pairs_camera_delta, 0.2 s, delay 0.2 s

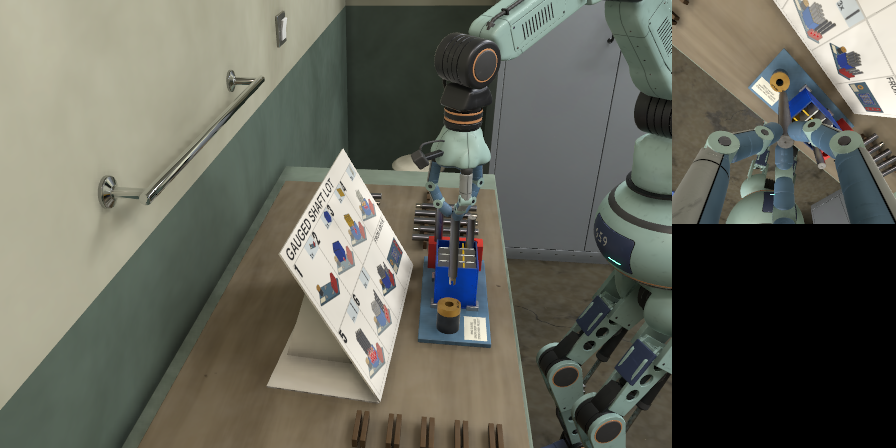R 203 -24 1067, 2 88 48, -10 -47 87, 9, tips 0 -10 146, 11 6 146, -13 8 146. Base. Camera 750, -3 -88 -47

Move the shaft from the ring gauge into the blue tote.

position x=+14 y=-66 z=+67 rotation rx=+0.1 ry=+0.1 rz=-0.1 grip=+2 thumb thumb_x=+0 thumb_y=+21 thumb_z=-13 index index_x=-26 index_y=-15 index_z=-19 middle middle_x=+25 middle_y=-15 middle_z=-19 | base forward=+0 left=+0 turn_left=+0.0
